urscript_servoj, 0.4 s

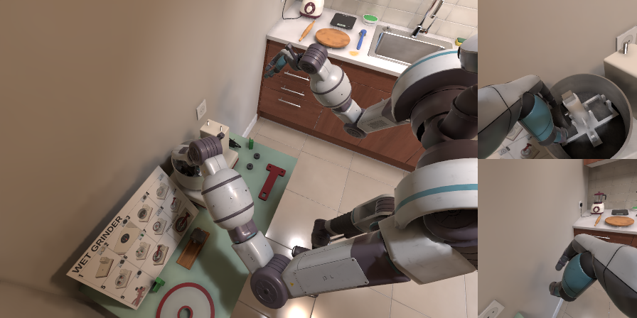R joints 15 31 13 137 2 -102 91, 559 -464 370, 63 10 -77, 17 -99 1, 17, tips 21 32 153, 23 84 155, 8 55 93. L joints 44 18 -34 101 18 -84 32, 729 43 194, -1 -6 -100, -99 11 0, 32, tips 21 -21 153, 22 -92 155, 8 -55 80. Torso joints 551. Base. Camera 384 512 1030, 16 -56 -81, -94 -34 4
servoj([0.2628, 0.5485, 0.2220, 2.3844, 0.0275, -1.7752, 1.5898]) # right
rq_move(218) # right
set_thumb([0.021, 0.032, 0.153]) # right
set_index([0.023, 0.084, 0.155]) # right
set_middle([0.008, 0.055, 0.093]) # right
servoj([0.7664, 0.3112, -0.5941, 1.7603, 0.3119, -1.4637, 0.5562]) # left
rq_move(186) # left
set_thumb([0.021, -0.021, 0.153]) # left
set_index([0.022, -0.092, 0.155]) # left
set_middle([0.008, -0.055, 0.080]) # left
set_torso([0.551])
set_base([0.000, 0.000, 0.0000])

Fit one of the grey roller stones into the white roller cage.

servoj([0.2614, 0.5483, 0.2220, 2.3845, 0.0269, -1.7745, 1.5900]) # right
set_index([0.022, 0.085, 0.155]) # right
set_middle([0.008, 0.055, 0.092]) # right
servoj([0.7491, 0.3108, -0.5991, 1.7480, 0.3005, -1.4354, 0.5564]) # left
rq_move(219) # left
set_thumb([0.022, -0.041, 0.149]) # left
set_index([0.024, -0.072, 0.151]) # left
set_middle([0.008, -0.055, 0.079]) # left
set_base([0.000, 0.000, -0.0001])
